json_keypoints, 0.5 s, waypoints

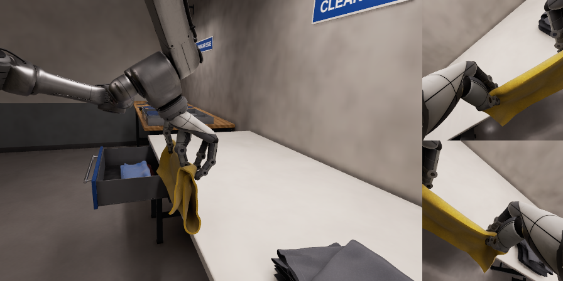R 591 -104 1008, -9 0 -100, 100 0 -9, 3, tips 16 35 134, 26 55 136, 4 54 136, -12 52 131. L 593 89 1008, -8 0 -100, -100 0 8, 4, tips 16 -34 135, 28 -54 135, 10 -56 138, -12 -53 132. Base. Camera 432 -650 1227, 33 91 -24, 94 -34 3
{"right": {"points": [601.5, -103.8, 1127.6, 579.6, -104.1, 1009.0, 602.7, -104.1, 1007.0], "thumb": [16.0, 34.9, 134.2], "index": [25.5, 54.9, 136.0], "middle": [3.6, 53.8, 136.0], "ring": [-11.7, 51.9, 131.2]}, "left": {"points": [602.6, 89.3, 1127.9, 580.6, 88.9, 1009.3, 604.7, 88.8, 1007.3], "thumb": [15.8, -34.3, 135.1], "index": [27.7, -53.7, 135.3], "middle": [9.7, -55.7, 137.7], "ring": [-11.6, -53.0, 132.1]}, "base": [0.0, 0.0, 0.000]}

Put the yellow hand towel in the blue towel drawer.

{"right": {"points": [601.4, -105.1, 1127.6, 580.7, -105.4, 1008.9, 601.2, -105.4, 1007.1], "thumb": [20.0, 67.1, 121.1], "index": [20.2, 36.4, 127.6], "middle": [5.1, 43.2, 130.3], "ring": [-11.7, 51.5, 131.0]}, "left": {"points": [602.6, 88.0, 1128.1, 582.3, 87.7, 1009.4, 602.7, 87.6, 1007.7], "thumb": [19.8, -68.9, 121.7], "index": [20.8, -38.2, 128.1], "middle": [5.8, -41.7, 130.8], "ring": [-11.5, -51.4, 131.4]}, "base": [-1.3, 25.3, 0.000]}
